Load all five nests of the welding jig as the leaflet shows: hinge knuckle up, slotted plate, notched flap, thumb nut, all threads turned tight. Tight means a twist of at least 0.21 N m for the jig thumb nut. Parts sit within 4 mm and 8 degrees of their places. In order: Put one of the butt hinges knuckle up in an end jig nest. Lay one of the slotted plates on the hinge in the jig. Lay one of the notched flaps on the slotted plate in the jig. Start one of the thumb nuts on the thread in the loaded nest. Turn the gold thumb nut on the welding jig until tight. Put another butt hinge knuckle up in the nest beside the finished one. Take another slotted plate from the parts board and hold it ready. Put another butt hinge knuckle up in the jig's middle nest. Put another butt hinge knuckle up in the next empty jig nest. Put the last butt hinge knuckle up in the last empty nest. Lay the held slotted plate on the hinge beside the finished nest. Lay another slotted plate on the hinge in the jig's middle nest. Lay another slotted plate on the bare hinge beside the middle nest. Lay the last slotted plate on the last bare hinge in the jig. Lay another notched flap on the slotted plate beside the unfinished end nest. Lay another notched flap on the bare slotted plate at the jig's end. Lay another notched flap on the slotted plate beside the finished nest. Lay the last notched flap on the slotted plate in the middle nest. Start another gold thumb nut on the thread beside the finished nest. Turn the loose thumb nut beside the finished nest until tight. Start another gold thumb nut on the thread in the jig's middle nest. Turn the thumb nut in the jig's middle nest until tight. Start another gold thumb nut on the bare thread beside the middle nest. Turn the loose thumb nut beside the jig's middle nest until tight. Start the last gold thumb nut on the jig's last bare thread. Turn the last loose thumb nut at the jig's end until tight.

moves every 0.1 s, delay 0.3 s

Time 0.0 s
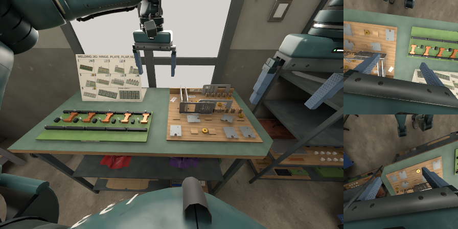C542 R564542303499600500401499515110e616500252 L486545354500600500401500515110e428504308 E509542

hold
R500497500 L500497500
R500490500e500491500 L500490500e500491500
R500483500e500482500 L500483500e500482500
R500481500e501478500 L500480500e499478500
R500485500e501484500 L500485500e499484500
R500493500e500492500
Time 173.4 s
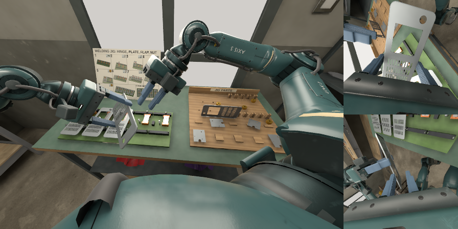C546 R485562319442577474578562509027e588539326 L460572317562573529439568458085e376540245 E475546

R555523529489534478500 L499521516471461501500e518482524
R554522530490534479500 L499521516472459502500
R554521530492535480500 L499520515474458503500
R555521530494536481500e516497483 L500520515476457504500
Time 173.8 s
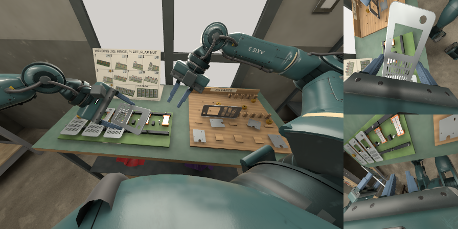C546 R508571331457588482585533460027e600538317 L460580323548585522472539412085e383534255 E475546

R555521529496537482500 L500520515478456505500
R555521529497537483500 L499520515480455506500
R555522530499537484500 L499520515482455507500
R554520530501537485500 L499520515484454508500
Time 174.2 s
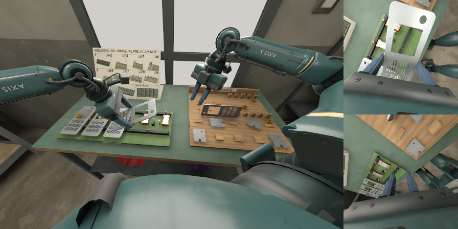C546 R531579343474596490559507419027e607538310 L460588330532594515530505405085e393528265 E475546

R554520529503537486500 L499520515487453509500
R544520523503531488500 L499520514489453510500
R527521514502519493500 L499520512491454510500e536499519
R512516507501508497500 L499520509494464508500e530502515
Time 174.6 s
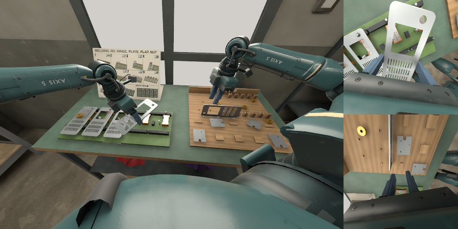C546 R554588355493600498509499400027e611540305 L459597336513599506583492445085e406526275 E475546

R504508503 L499520506498482505500e517508509
R500502500501500499500 L500516503
L500509501500500500500
hold
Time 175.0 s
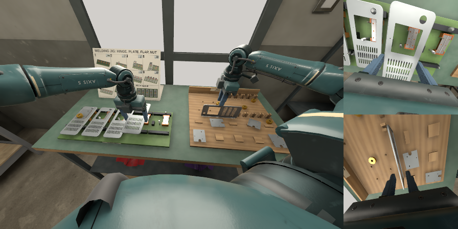C546 R562594359499600500491500400027e612541304 L459606340500600500600500491085e417528281 E475546

hold
hold
L500507500
L500515500500501500500
L500517500
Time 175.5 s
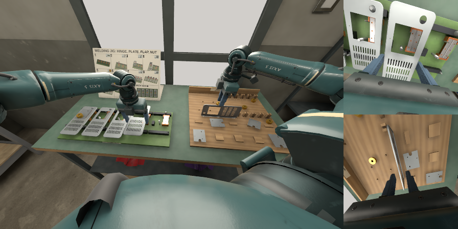C546 R561594359500600501491501400027e612541304 L459608340500600500600500492085e418530281 E475546

L500512501
L500508500
L500506500
L500504500
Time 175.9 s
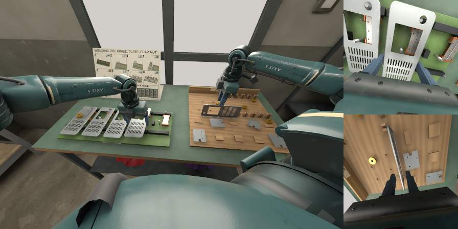C546 R561594359500600501491501400027e612541304 L459613340500600500600500491085e419533282 E475546

L500503500
hold
L500501500500500500510
L500500500500500500509
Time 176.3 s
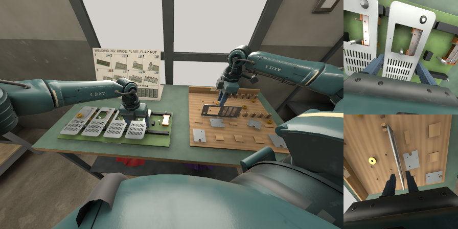C546 R561594359500600501491501400027e612541304 L459616340500600500600500491085e419534282 E475546

hold
hold
L500499500
L500492500
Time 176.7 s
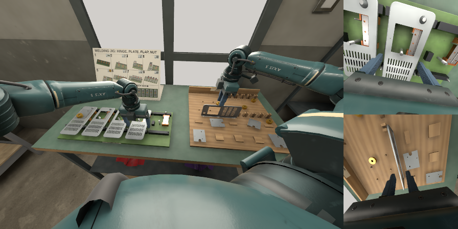C546 R561594359500600501491501400027e612541304 L459616340500600500600500491094e419534282 E475546

L500483500
L500479500
L500481500
L500488500
L500495500
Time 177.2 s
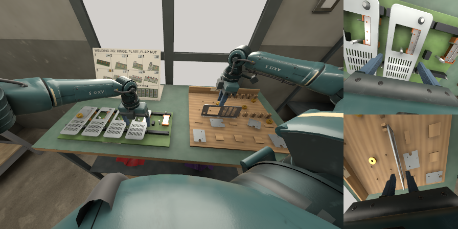C546 R561594359500600501491501400027e612541304 L459611340500600500600500491094e418531282 E475546

hold
hold
R499508503499501500500
R498516505498502501500
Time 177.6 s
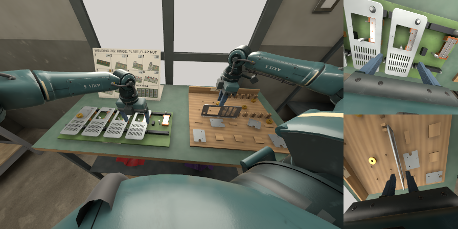C546 R561594359500600501491501400027e612541304 L459607340500600500600500491094e418529281 E475546

R498520504498501501500
R499520501
R500515500
R500510500
